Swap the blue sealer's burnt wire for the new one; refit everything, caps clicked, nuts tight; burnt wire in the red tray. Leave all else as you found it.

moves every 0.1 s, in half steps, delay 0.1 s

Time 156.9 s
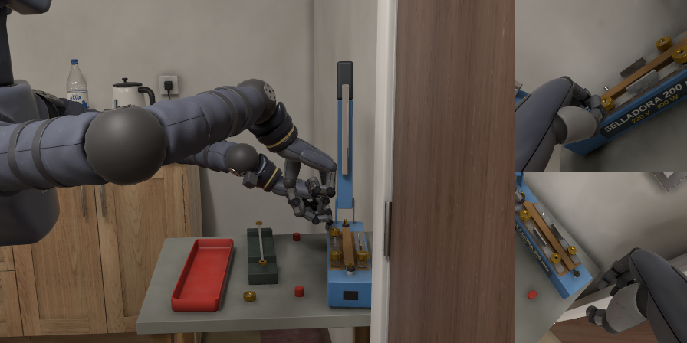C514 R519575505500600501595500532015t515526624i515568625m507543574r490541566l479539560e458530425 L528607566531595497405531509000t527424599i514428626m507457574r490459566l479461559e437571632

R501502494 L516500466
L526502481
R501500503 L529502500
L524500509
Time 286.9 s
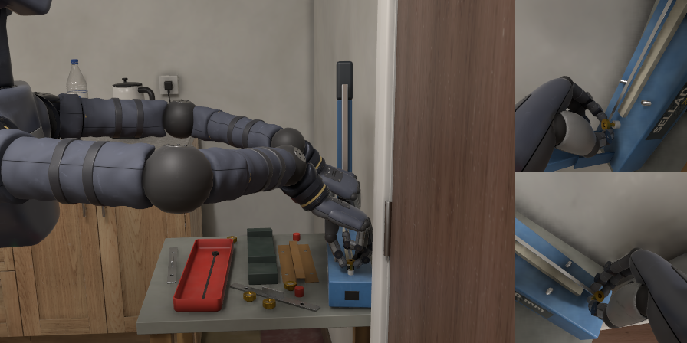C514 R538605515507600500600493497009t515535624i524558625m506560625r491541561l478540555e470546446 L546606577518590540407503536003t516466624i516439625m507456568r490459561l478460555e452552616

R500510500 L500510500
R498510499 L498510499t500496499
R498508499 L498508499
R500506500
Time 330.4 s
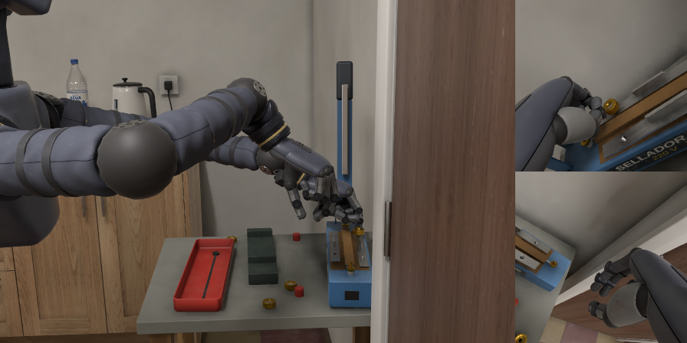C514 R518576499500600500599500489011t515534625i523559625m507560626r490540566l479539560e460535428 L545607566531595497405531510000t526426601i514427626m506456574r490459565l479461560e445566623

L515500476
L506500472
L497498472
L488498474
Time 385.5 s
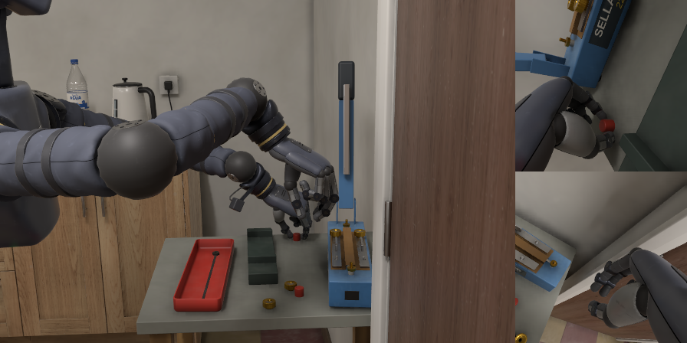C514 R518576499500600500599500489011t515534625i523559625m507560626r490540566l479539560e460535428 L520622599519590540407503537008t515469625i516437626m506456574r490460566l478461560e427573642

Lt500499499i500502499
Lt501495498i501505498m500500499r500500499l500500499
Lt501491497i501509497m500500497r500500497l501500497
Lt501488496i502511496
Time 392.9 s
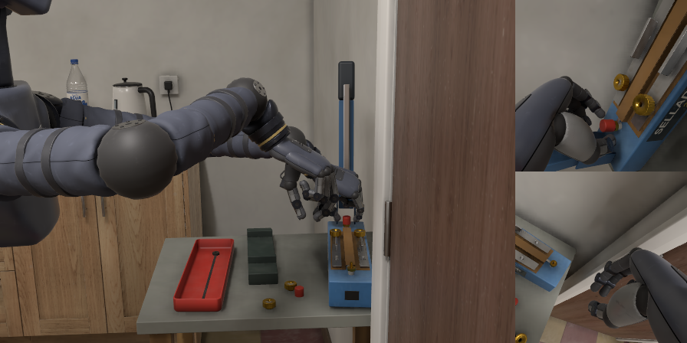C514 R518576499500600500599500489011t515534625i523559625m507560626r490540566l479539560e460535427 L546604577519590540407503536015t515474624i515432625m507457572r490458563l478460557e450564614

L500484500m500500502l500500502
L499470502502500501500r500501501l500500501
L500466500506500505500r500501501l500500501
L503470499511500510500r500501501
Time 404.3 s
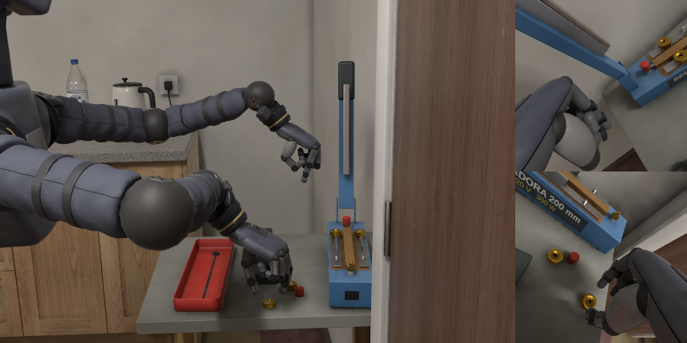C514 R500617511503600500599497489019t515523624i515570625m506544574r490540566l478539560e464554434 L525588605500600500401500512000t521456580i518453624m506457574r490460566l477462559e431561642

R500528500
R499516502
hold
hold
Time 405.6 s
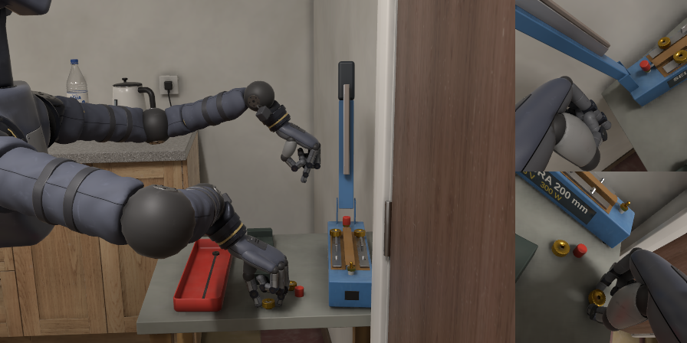C514 R500622511504600499599496489010t515529625i515564626m506544574r490540566l478539560e464557435 L525588605500600500401500512000t521456580i518453624m506457574r490460566l477462559e431561642

Rt501512496i502489496m500500497r500500497l501500497
Rt501515495i502486495
Rm500500497r500500497
Rt502515496i502487496m500500497r500500497l501500497
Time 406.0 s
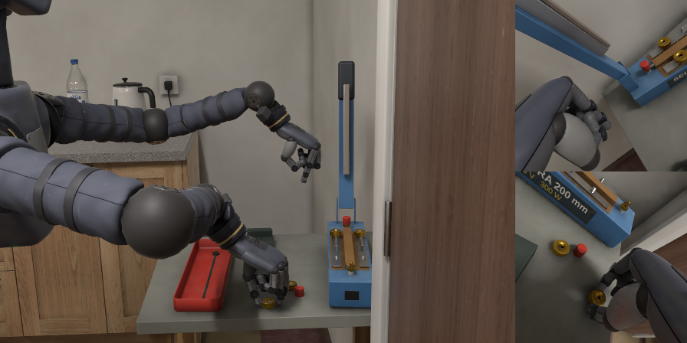C514 R500622511504600499599496489008t515530624i515562625m507544572r490540564l479539558e464557435 L525588605500600500401500512000t521456580i518453624m506457574r490460566l477462559e431561642

Rm500500497r500500497
Rt502514496m500500497r500500497
R500492500m500500497r500500497l500500498
R500480500
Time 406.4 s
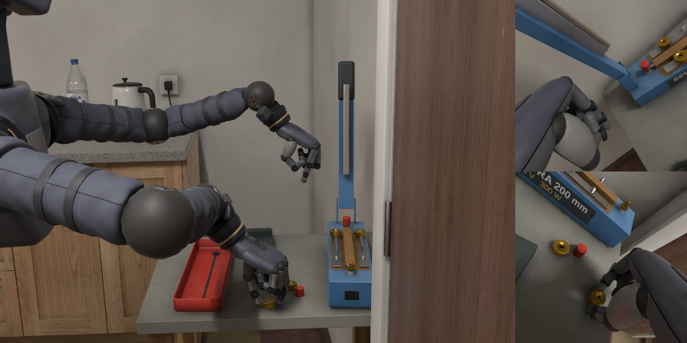C514 R500622511503600499599496489008t515530624i515563625m507544568r490540560l480539555e464557435 L525588605500600500401500512000t521456580i518453624m506457574r490460566l477462559e431561642

R503462499m500500497r500501497l500500498
R506446501500498500500
R528442511499488502500m500500497l500501499
R563450525500474504500
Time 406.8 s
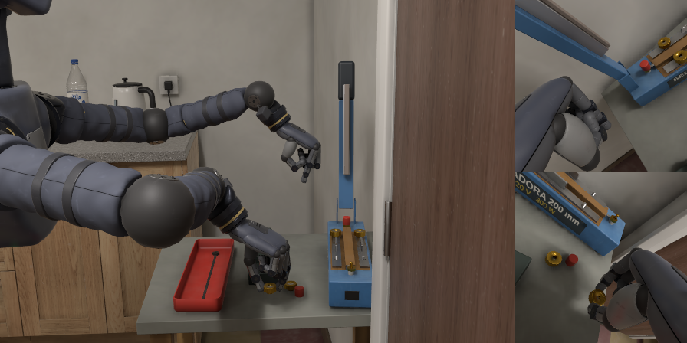C514 R502613511503600499600496491008t515530624i515563625m507544565r491541557l479539552e464553435 L525588605500600500401500512000t521456580i518453624m506457574r490460566l477462559e431561642

R590460535500464504500m500501498r499501499l500501499
R599470539500458504500
R601474540501456503500
R601476538499456502500r500501499l500501499
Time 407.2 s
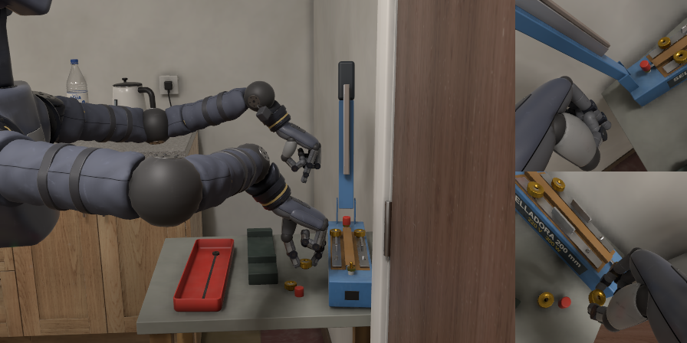C514 R521605519500600499598501519008t515530624i515563625m507545563r490541557l479540551e467548438 L525588605500600500401500512000t521456580i518453624m506457574r490460566l477462559e431561642

R600478537499458502500
R597478538501460503500
R581486531501466503500
R554502521500476500500
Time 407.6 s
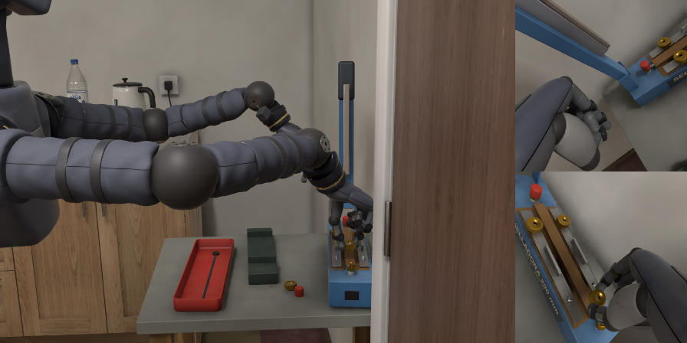C514 R542600527497600498588503548008t515530624i515563625m507545563r490542556l478541551e471546452 L525588605500600500401500512000t521456580i518453624m506457574r490460566l477462559e431561642

R530510512500486500500
hold
R503502499
hold
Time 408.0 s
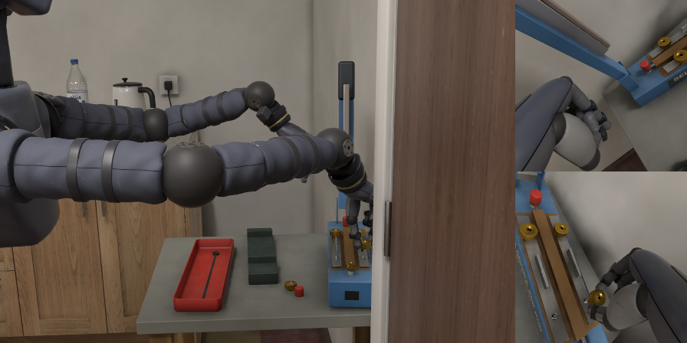C514 R548601529497600498583504556008t515530624i515563625m507545563r490542556l478541551e473548460 L525588605500600500401500512000t521456580i518453624m506457574r490460566l477462559e431561642

hold
R497500501
R495500502
hold
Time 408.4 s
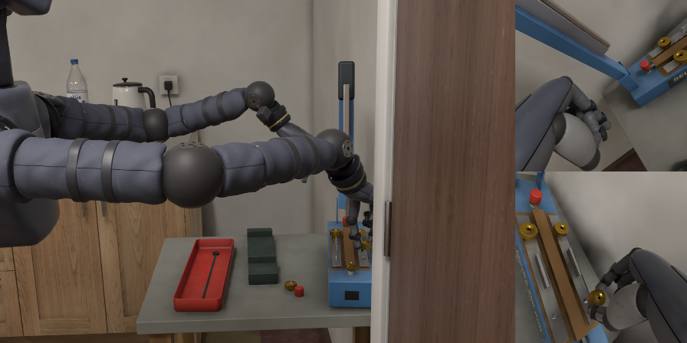C514 R548601529497600498583504555008t515530624i515563625m507545563r490542556l478541551e473548460 L525588605500600500401500512000t521456580i518453624m506457574r490460566l477462559e431561642

hold
R500502500
R500506500
R500510500
R500512500
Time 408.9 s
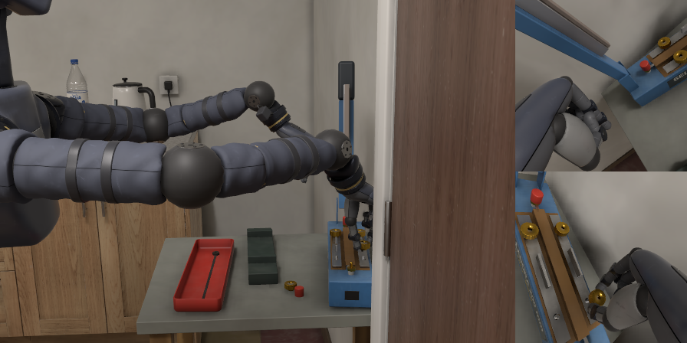C514 R548602530497600498583504555008t515530624i515563625m507545563r490542556l478541551e472549460 L525588605500600500401500512000t521456580i518453624m506457574r490460566l477462559e431561642

R500514500
R500512500
R500514500
R498514499
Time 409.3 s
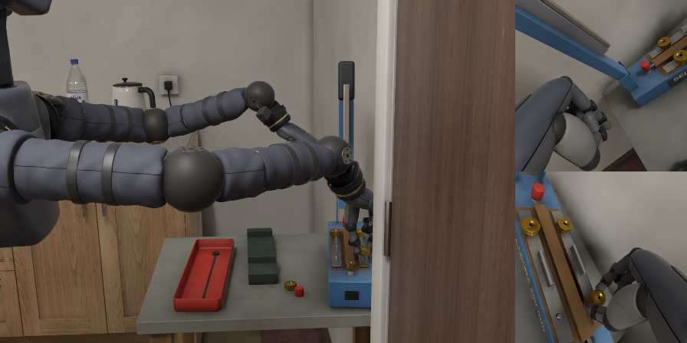C514 R548605530497600498583504555008t515530624i515563625m507545563r490542556l478541551e472550460 L525588605500600500401500512000t521456580i518453624m506457574r490460566l477462559e431561642

R498508499
hold
hold
R500506500500534500500t503519494i503484494r500501500e499504502
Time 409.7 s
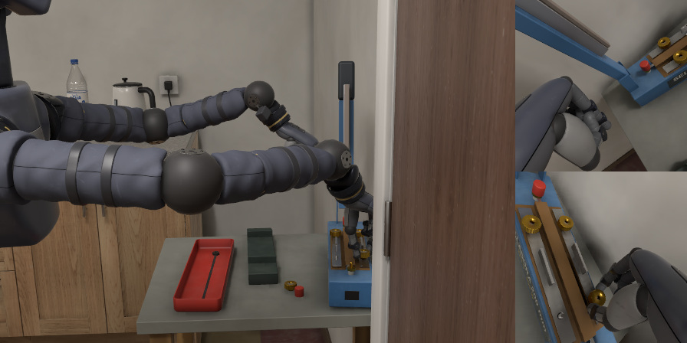C514 R547606530497600498583503555008t515530624i515562625m507545563r490542556l478541551e472551460 L525588605500600500401500512000t521456580i518453624m506457574r490460566l477462559e431561642

R500506500500568500500t503520493i503483494e500510513
R500506500498582499500i503482494
R500506500498594499500t506520494
R503502499500606500500
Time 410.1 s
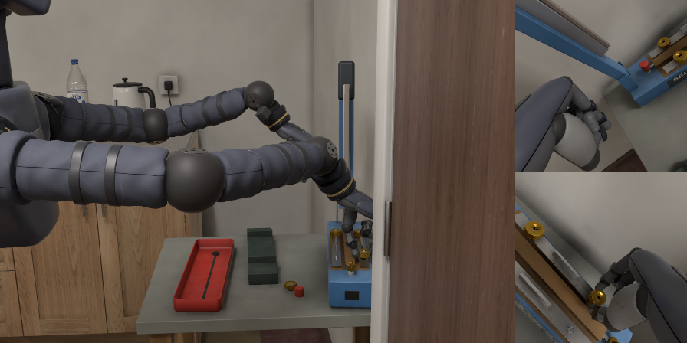C514 R547606530496600500600504509007t512531624i517562625m507545563r490543556l478541551e473551464 L524588605500600500401500512000t521456580i518453624m506457574r490460566l477462559e431561642

R503498499500608500500
R500494500498592499500
R497494501498550499500
R497494501498516499500t507521493
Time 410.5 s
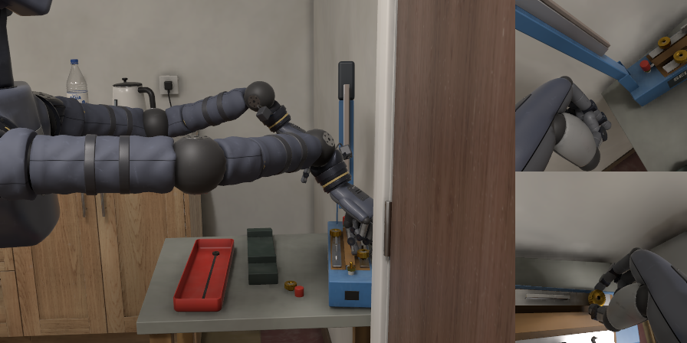C514 R548606529497600502584504446008t513530624i517561625m507545563r490543556l478541551e472550483 L525588605500600500401500512000t521456580i518453624m506457574r490460566l477462559e431561642

hold
hold
R499496502t503513496i501489496
R499496502501498498500t499502499i500498499
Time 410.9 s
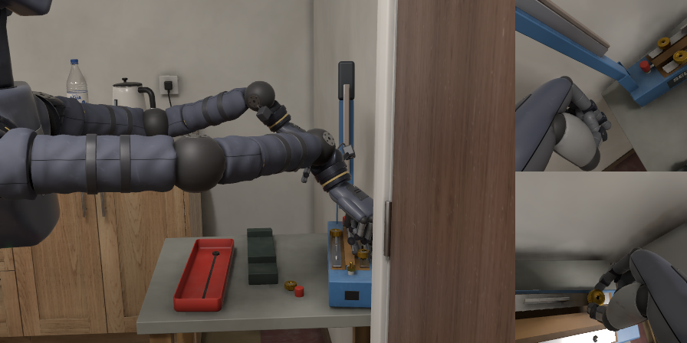C514 R548606529497600501580503440008t515530624i517562625m507545563r490543556l478541551e472550485 L525588605500600500401500512000t521456580i518453624m506457574r490460566l477462559e431561642

R496480498498492495500t499499500i500501500e504496478 L498500499
R489464495496482489500t499497500i500502500e507488451
R479472488492468479500t499496500i500503500e506490415
R473494483489454471500t500495500i500504500m500499504r500498503l500500502
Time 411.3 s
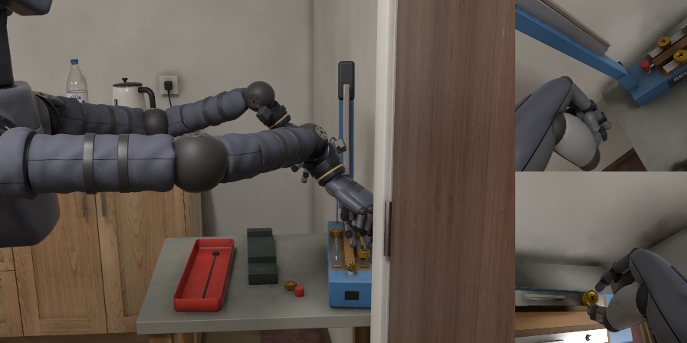C514 R547602529502600500584498446009t515530624i516563625m507545563r490543556l478541551e473548480 L525588605500600500401500512000t521456580i518453624m506457574r490460566l477462559e431561642

R468504483487450470500i499503500m500498507r500497504l500499503
R469504486488454473500i499502500m500498508r500499505l501498506
R476502491490462478500t501500500m499500506r500499503l500499503
R486502496495480487500m500500502
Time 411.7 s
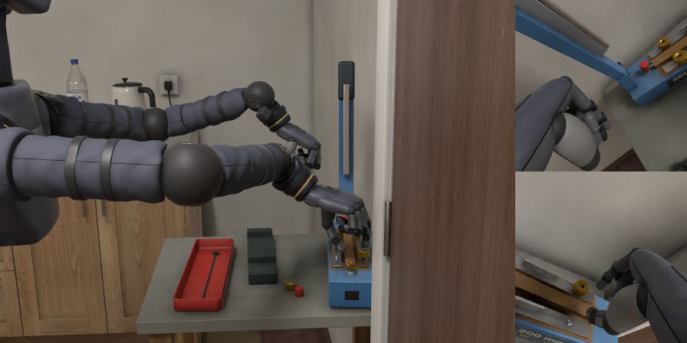C514 R541601525527596496595472483015t514525624i516568625m507543570r490541560l478540555e472548459 L525588605500600500401500512000t521456580i518453624m506457574r490460566l477462559e431561642

R496502500499494497500m500500502r500500502l500500502
Rm500500502r500500502
R500500500
Rt501510500r500500503l501499502
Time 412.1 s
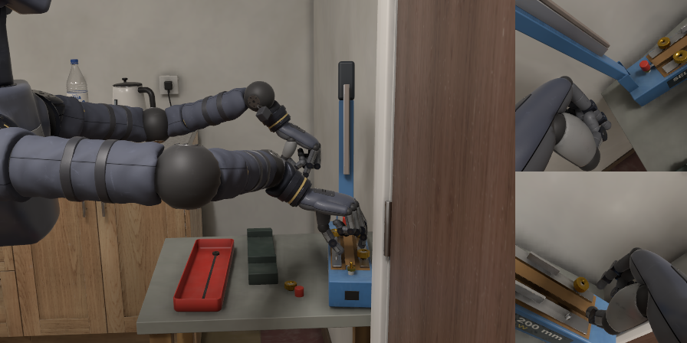C514 R540601525531595496594469489015t515525624i515568625m507543573r490541563l478540557e472548455 L525588605500600500401500512000t521456580i518453624m506457574r490460566l477462559e431561642

Rt505531493
Rt508543480
Rt509544472r500500501
hold
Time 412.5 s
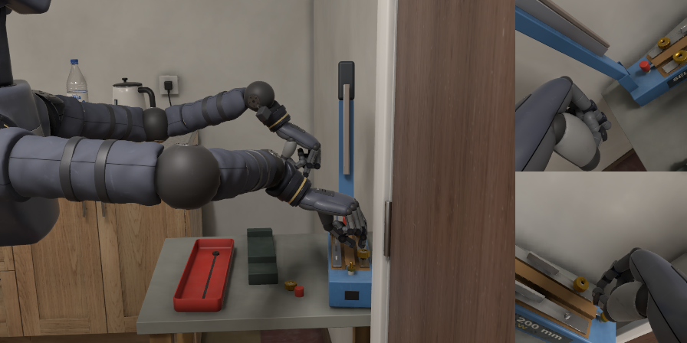C514 R540601525531595496594469489000t521559614i515568625m506543573r490541565l479539559e472547455 L525588605500600500401500512000t521456580i518453624m506457574r490460566l477462559e431561642

hold
hold
hold
hold
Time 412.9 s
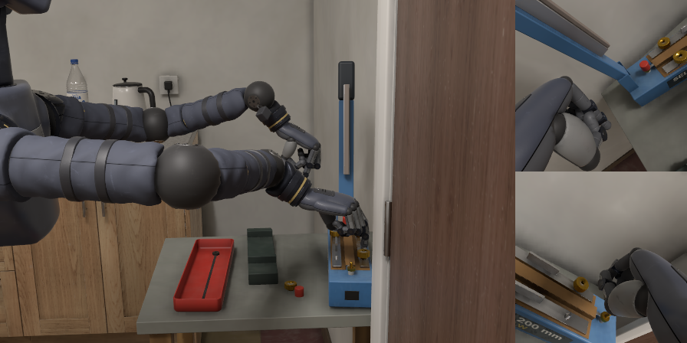C514 R540601525531595496594469489000t525572603i515573626m506543574r490540566l479539559e472547455 L525588605500600500401500512000t521456580i518453624m506457574r490460566l477462559e431561642

hold
hold
R499512502
R497524501
R498528499
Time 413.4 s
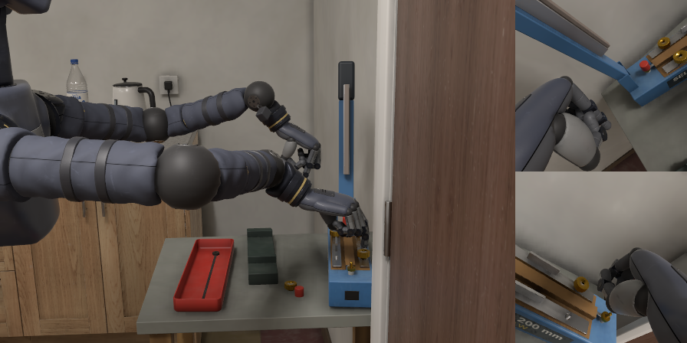C514 R540602525531595496594469489000t526573602i514573626m506544574r490540566l479539559e472548455 L525588605500600500401500512000t521456580i518453624m506457574r490460566l477462559e431561642

R500526500
R500518504
R498508508
R491500514
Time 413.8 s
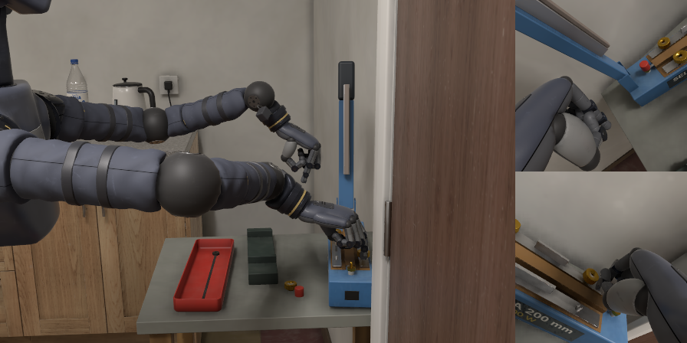C514 R540607525530595496595469489000t526574602i514573626m506543574r490540566l479539559e472551456 L525588605500600500401500512000t521456580i518453624m506457574r490460566l477462559e431561642

R483500518
R482500525
R490500531
R501498536
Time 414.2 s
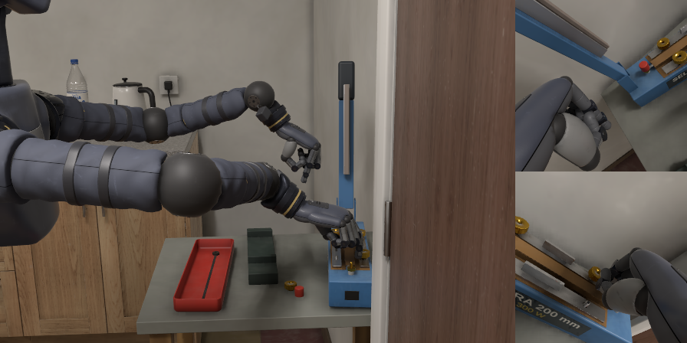C514 R538608527531595496594469488000t526574601i514573626m506543574r490540566l479539559e472551458 L525588604500600500401500512000t521456580i518453624m506457574r490460566l477462559e431561642

R511500534
R521500521
R524500509
R526500497
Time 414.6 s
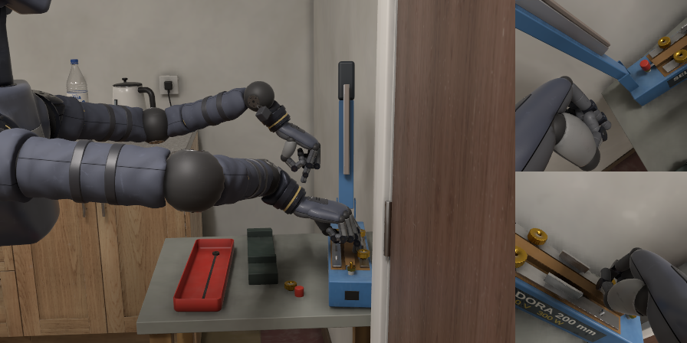C514 R539608534531595496594469489000t526574601i514572625m506543573r490540566l479539559e473552464 L525588605500600500401500512000t521456580i518453624m506457574r490460566l477462559e431561642

R524500487
R516500479
R508498473
R499498469
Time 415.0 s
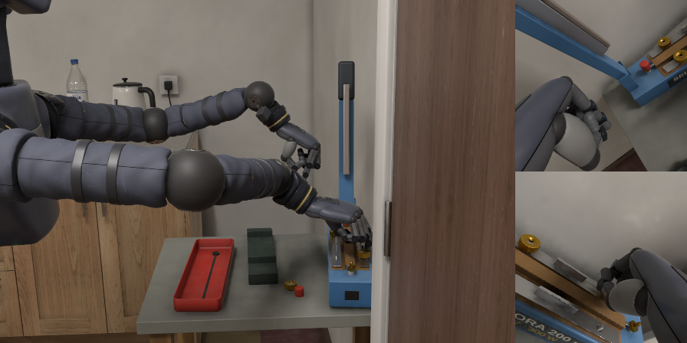C514 R543608533530595496595469489000t527574601i515572626m506543573r490540566l479539559e473552465 L525588605500600500401500512000t521456580i518453624m506457574r490460566l477462559e431561642

R488500468
R478500477
R470498488
R470498504
